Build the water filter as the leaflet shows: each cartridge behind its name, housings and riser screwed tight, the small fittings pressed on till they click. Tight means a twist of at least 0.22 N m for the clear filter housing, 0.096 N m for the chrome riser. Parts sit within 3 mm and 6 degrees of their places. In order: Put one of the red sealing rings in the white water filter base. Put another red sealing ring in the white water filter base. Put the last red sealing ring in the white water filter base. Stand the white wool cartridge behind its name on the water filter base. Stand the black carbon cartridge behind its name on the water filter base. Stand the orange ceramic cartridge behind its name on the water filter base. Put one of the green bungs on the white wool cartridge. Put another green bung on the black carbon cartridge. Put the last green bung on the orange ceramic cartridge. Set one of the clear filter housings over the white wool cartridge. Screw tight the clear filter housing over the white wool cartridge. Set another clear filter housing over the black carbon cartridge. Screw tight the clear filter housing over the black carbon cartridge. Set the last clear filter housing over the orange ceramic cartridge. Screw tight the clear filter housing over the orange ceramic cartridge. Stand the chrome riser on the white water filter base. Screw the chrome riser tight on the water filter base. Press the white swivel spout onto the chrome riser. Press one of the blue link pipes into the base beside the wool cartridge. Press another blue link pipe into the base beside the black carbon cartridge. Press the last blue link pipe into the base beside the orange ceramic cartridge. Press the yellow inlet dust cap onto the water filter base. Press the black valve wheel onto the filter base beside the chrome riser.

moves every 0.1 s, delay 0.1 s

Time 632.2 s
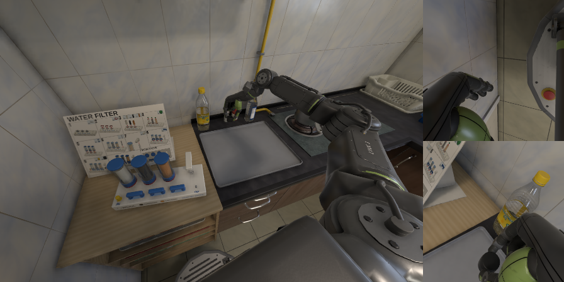C546 R523599388483597481427501568014t515525624i516564626m507545563r490543555l478542551e596561317 L439738203553561441570429490096t515512623i521394624m504394625r487393622l472396602e406620220 E475545

B470502439
B471502442
B477501453
B485501469
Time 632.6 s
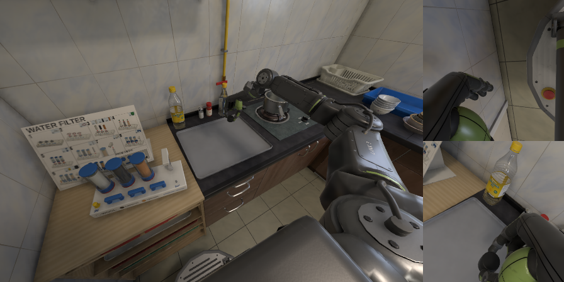C545 R523598389482597482427499568014t515525624i516564626m507545562r490543555l478542551e591561322 L438738205552561441570430489096t515512623i521394624m504394625r487393622l472396602e403620222 E475545

B494501487
hold
hold
hold
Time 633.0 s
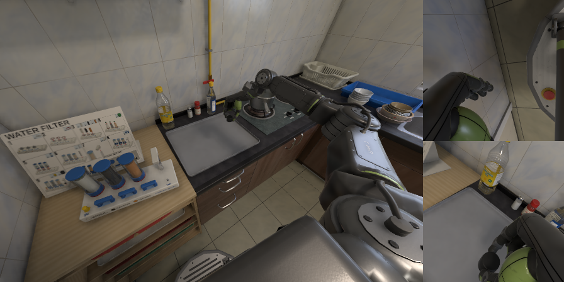C545 R523599389482597481427500568014t515525624i516564626m507545562r490543555l478542551e591561322 L438738205553561441570429489096t515512623i521394624m504394625r487393622l472396602e404620222 E475545

hold
hold
Rt502512497i501488496
hold
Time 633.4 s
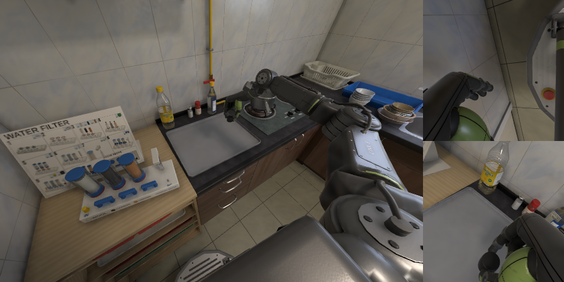C545 R523599389483597481427500568014t515525624i516564626m507545562r490543555l478542551e592561322 L438738205553561441570430489096t515512623i521394624m504394625r487393622l472396602e404620222 E475545

hold
hold
R492501492500502500500t501509498i501491498
R484505484500503500500
